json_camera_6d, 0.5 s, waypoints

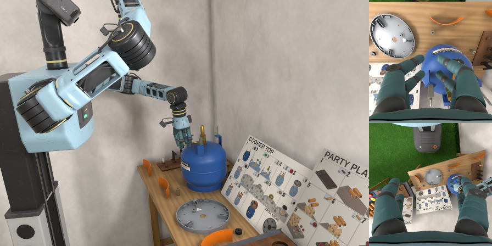R -173 -194 1042, 5 95 31, -9 -30 95, 112, tips 19 -66 131, 19 66 131, -19 66 131, -19 -66 131. L -4 92 1374, 12 93 34, -33 -28 90, 22, tips 19 19 131, 19 -19 131, -19 -19 131, -19 19 131. Base. Camera 1466, -5 -95 -31
{"right": {"position": [-0.173, -0.194, 1.042], "rotation": [-0.995, 0.076, -0.066, -0.086, -0.302, 0.949], "gripper": 0.112, "thumb": [0.019, -0.066, 0.131], "index": [0.019, 0.066, 0.131], "middle": [-0.019, 0.066, 0.131], "ring": [-0.019, -0.066, 0.131]}, "left": {"position": [-0.004, 0.092, 1.374], "rotation": [-0.937, 0.221, -0.272, -0.328, -0.283, 0.901], "gripper": 0.022, "thumb": [0.019, 0.019, 0.131], "index": [0.019, -0.019, 0.131], "middle": [-0.019, -0.019, 0.131], "ring": [-0.019, 0.019, 0.131]}, "base": [0.000, 0.000, 0.000]}

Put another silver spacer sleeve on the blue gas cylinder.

{"right": {"position": [-0.173, -0.194, 1.042], "rotation": [-0.995, 0.076, -0.066, -0.086, -0.302, 0.949], "gripper": 0.112, "thumb": [0.019, -0.066, 0.131], "index": [0.019, 0.066, 0.131], "middle": [-0.019, 0.066, 0.131], "ring": [-0.019, -0.066, 0.131]}, "left": {"position": [-0.025, 0.186, 1.386], "rotation": [-0.304, 0.443, -0.843, -0.948, -0.050, 0.315], "gripper": 0.023, "thumb": [0.019, 0.019, 0.132], "index": [0.019, -0.020, 0.131], "middle": [-0.019, -0.020, 0.131], "ring": [-0.019, 0.020, 0.131]}, "base": [0.000, 0.000, 0.000]}
